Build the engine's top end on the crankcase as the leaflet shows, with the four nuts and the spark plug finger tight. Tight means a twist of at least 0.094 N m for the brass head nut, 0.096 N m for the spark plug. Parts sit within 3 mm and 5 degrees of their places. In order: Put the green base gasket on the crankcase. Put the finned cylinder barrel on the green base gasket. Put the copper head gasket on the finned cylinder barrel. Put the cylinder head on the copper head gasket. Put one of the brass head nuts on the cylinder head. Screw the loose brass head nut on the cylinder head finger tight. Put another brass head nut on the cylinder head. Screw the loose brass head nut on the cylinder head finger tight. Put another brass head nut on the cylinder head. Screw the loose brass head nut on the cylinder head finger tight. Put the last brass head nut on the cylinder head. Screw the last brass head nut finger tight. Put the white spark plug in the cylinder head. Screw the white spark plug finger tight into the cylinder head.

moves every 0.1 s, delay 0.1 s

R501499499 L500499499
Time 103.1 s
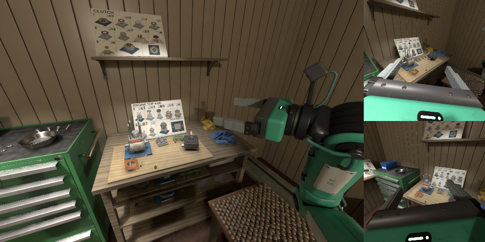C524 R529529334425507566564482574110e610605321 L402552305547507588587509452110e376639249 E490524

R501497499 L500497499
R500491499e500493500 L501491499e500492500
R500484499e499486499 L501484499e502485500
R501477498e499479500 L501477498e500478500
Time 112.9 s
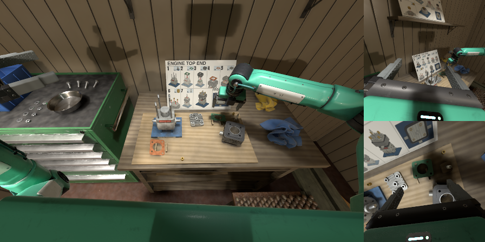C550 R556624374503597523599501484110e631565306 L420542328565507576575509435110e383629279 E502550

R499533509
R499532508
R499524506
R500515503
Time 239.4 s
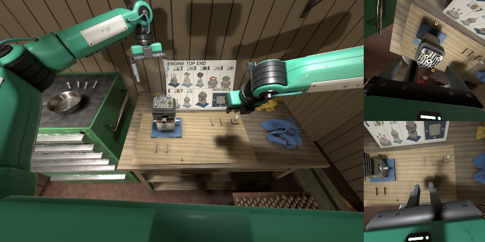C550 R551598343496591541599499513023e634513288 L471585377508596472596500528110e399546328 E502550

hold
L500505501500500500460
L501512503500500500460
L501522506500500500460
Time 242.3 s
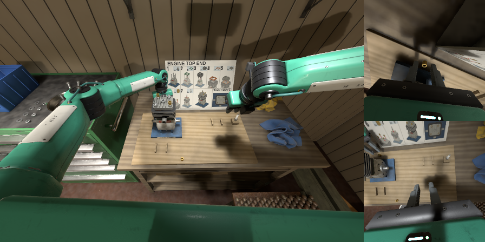C550 R551598343496591541599499513023e634513288 L477654392508596473596500529031e420578333 E502550

L500508497
L500504498500500500500
hold
hold
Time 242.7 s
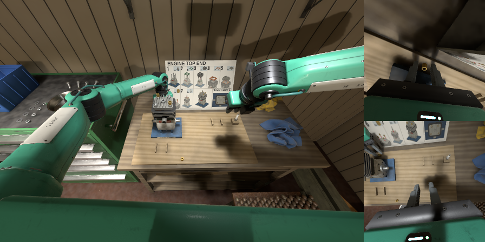C550 R551598343496591541599499513023e634513288 L478658391509596473596499529031e419580333 E502550

L499499499
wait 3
L500500499
L500501499
hold
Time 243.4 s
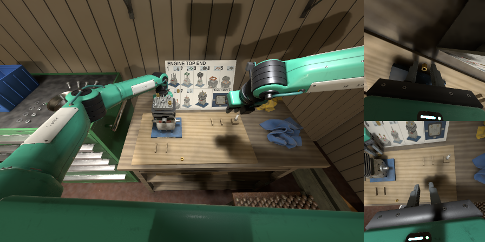C550 R551598343496591541599499513023e634513288 L478658392509596473596499529031e419581333 E502550

hold
hold
L499500499
L499501499
hold
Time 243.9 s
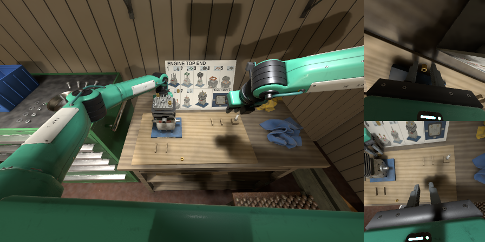C550 R551598343496591541599499513023e634513288 L477659392509596473596499529031e420581333 E502550

hold
hold
L500500499
L499501499
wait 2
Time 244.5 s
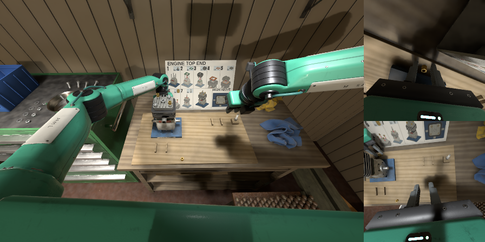C550 R551598343496591541599499513023e634513288 L478659392509596473596499529031e420581333 E502550

hold
L500499498500500500469
hold
hold
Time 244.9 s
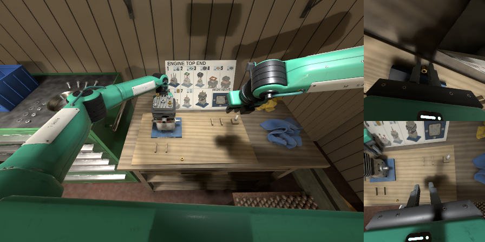C550 R551598343496591541599499513023e634513288 L478659391509596473596499529012e420581333 E502550

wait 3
L499496500
L499491501
L499484501
L499478502
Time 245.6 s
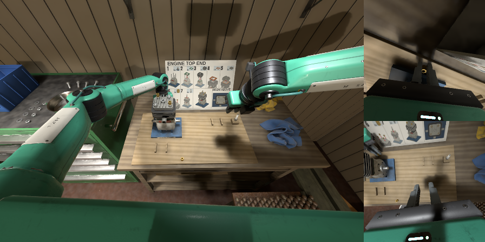C550 R551598343496591541599499513023e634513288 L477658392509596473596499529012e420581333 E502550

L499471503500499500500
L499467503500496500500
L500463499500489500500
L501459496500480499500
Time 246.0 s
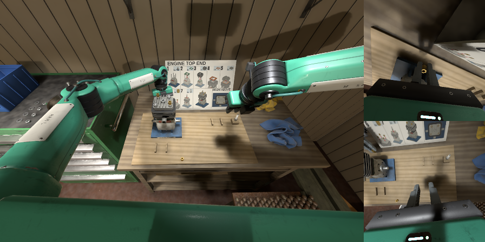C550 R551598343496591541599499513023e634513288 L477647393509596473595500532012e418575334 E502550

L501454493500468499500
L501451490499459499500
L502448488499454499500
L502447487499451499500e466473488
